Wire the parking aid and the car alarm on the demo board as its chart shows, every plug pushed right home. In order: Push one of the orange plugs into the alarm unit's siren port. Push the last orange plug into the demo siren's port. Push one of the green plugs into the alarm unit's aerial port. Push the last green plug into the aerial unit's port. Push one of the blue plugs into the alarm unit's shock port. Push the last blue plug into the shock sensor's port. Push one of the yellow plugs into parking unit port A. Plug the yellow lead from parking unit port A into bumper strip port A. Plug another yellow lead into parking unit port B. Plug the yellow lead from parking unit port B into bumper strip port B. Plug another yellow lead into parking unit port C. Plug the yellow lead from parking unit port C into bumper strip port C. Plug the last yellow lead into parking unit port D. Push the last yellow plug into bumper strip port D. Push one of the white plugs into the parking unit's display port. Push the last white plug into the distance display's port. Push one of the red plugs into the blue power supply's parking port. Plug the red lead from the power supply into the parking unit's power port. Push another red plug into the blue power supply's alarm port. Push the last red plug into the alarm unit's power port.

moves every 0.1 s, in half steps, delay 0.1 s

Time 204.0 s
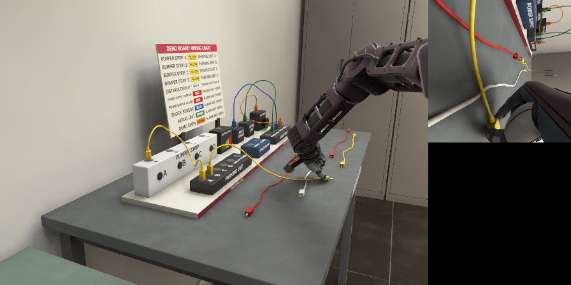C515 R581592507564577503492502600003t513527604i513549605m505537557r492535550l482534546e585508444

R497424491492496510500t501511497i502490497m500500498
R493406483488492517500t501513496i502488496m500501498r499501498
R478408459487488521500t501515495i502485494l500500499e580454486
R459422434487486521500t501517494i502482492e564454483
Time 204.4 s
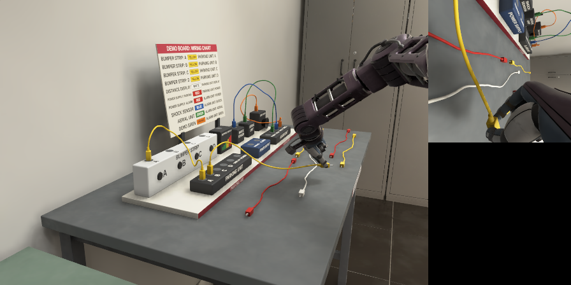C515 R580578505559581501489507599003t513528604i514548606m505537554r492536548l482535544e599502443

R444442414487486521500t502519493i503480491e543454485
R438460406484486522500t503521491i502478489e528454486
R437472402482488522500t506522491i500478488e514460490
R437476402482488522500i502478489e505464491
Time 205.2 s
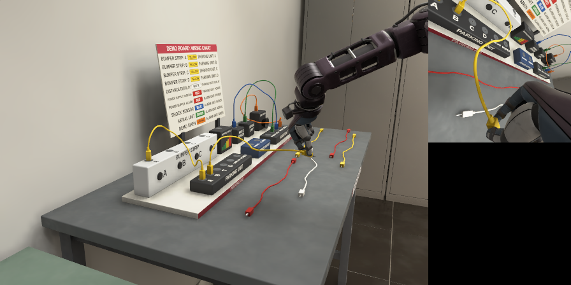C515 R557561470532594494466518592002t513528604i514547605m505538553r491536547l481535543e612487438

R436478401482488522500
R436480401482488522500
R437480402482488522500
R439480404484488522500
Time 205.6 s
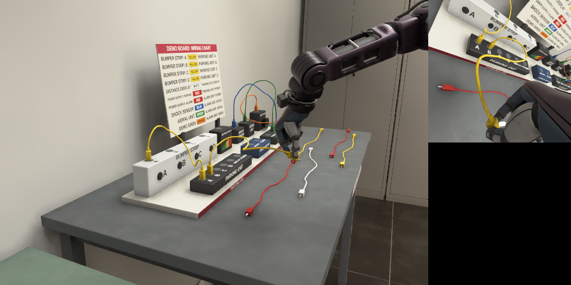C515 R545557453520597486456521587002t513527604i514547605m505538553r491536547l481535543e611486438

R446482415487490519500
R455484431489492515500
R474490458491494510500
R489496482
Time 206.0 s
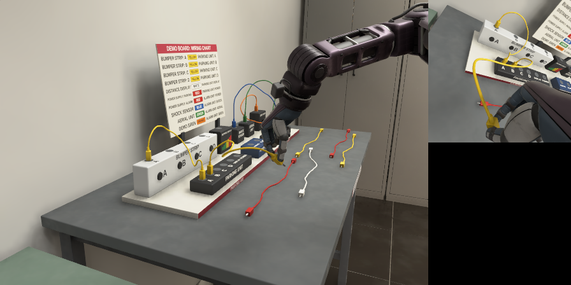C515 R532552433507597478446523581002t513527604i514547605m505538553r491536547l481535543e607489440

Rt503520492i503482492m500500499
Rt503513496i502489496r500500499
Rt502511497i501491497
Ri500490496
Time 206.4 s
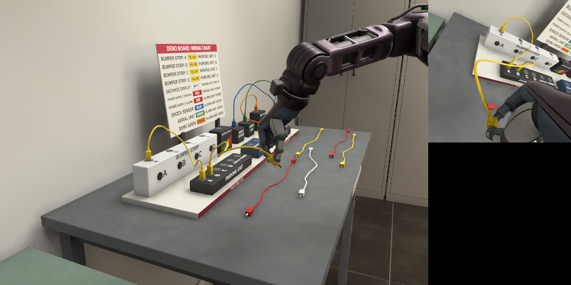C515 R531552431505597475444523580002t513528604i515547605m505538553r491536547l481535543e606489440

hold
R498502499
hold
hold
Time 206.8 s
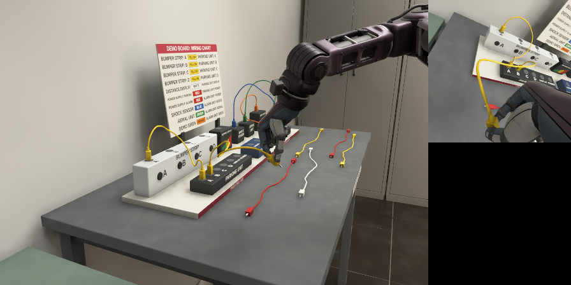C515 R531552431505597475445523580003t514527604i513548605m505538552r491536547l481535543e606489440

hold
B499498500
B498492500
B495483500
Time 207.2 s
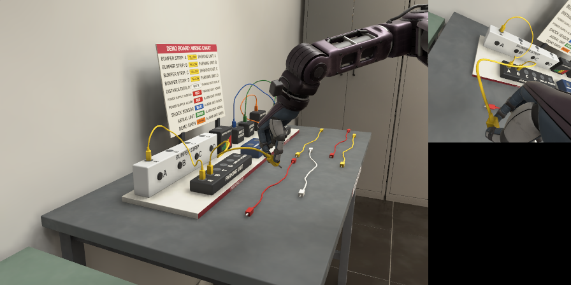C515 R531552431506597475445523580003t514527604i513548605m505538552r491536547l481535543e606489441

B492473500
B490465500
B489458500
B487453500
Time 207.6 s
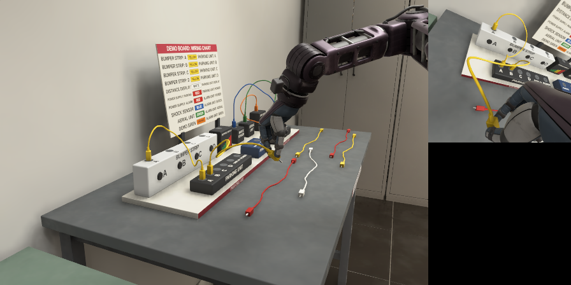C515 R533552442506597475445523580003t514527604i513548605m505538552r491536547l481535543e608489452

B485448500
R501498498t500511496 B484445500
B484444500
B484444500
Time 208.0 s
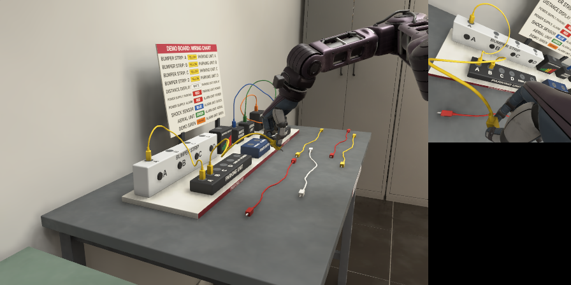C515 R537552462506597475445524580003t514527604i513548605m505538552r491536547l481535543e613489474

B485446500
B486449500
B487453500
B489460500
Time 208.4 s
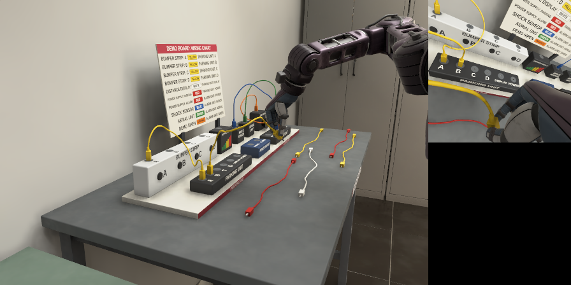C515 R543552489505597475445524580003t513528604i513548605m505538552r491536547l481535543e618489498

B491467500
B493476500
B495484500
hold
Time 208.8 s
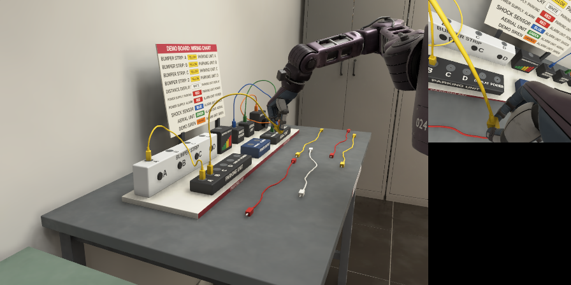C515 R546552505505597475445524580003t513528604i513548605m505538552r491536547l481535543e621489514

hold
hold
hold
hold
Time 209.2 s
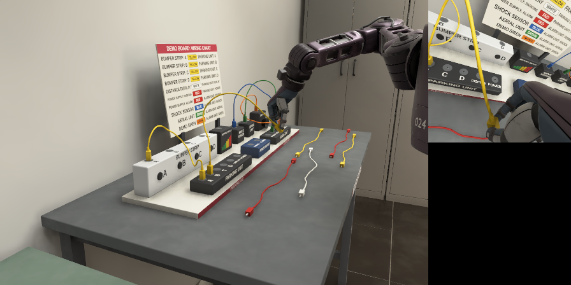C515 R546552506505597476444523580003t513528604i513548605m505538552r491536547l481535543e621489515

hold
hold
hold
hold
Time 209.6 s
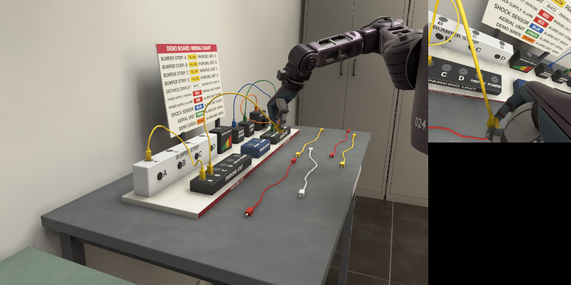C515 R546552506505597475445524580003t513528604i513548605m505538552r491536547l481535543e621489515

R470492503496496507500
R437486505491492516500
R413480507487490521500
R401478508486488523500i502488496
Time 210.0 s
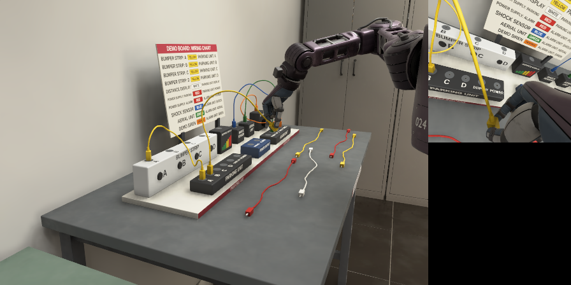C515 R540551507501596472441523577003t513528604i513548605m505538552r491536547l481535543e619491516

R397478506486486525500t501514496i502486495
R394482503485486527500t501516494i503483493
R393486499482486528500t502518493i504481492
R392490496482486528500t502520492i504479490
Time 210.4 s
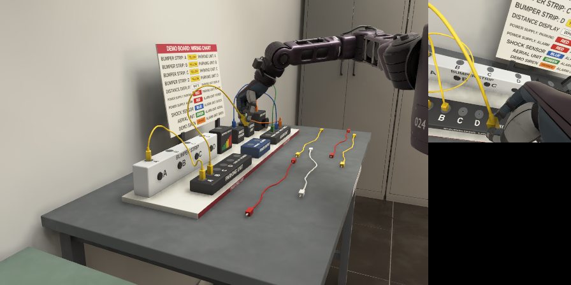C515 R519546508489592461431521569003t513528604i513548606m505538552r491536547l481535543e608496518

R393494492485486527500t503522491i505477489
R394496491485486527500
R392498490485486527500
R394498491485486527500
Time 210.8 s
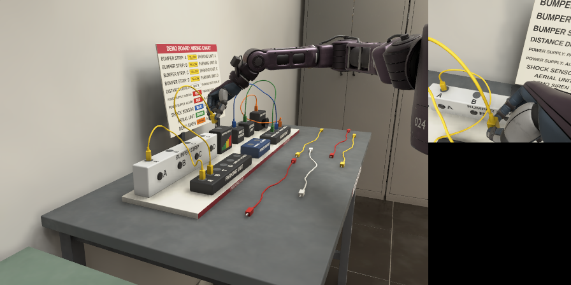C515 R499545507479584450422516560002t513528604i513548605m505538552r491536547l481535543e593503518

R394504489485486527500
R399512488485488527500
R413528490486488525500
R433542493487490521500e433544461
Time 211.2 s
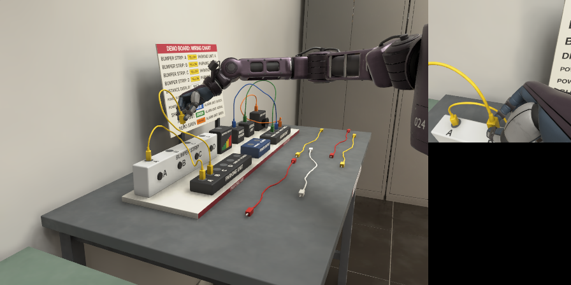C515 R474545505470572437413506549002t513528604i513548605m505538552r491536547l481535543e575512513

R462548494492494512500
R484542497498498508500t503523490i505476488
R497526497t502520493i504479491
Rt501513496i502486495
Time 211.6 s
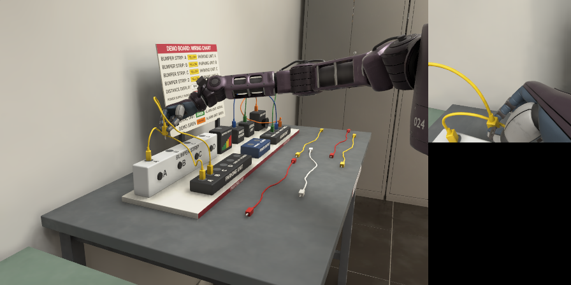C515 R464554504467564431410500543002t513528604i513548605m505538552r491536547l481535543e565519507

R503500497t501511497i502488496
Ri502487496
Ri502487495
hold
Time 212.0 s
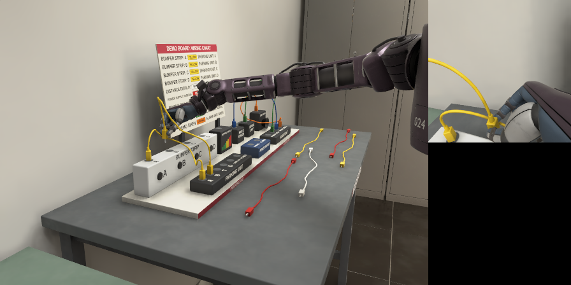C515 R464555504466564431410500544003t512528604i513548606m505538552r491536547l481535543e565520507

hold
R503496497
R503494497
hold
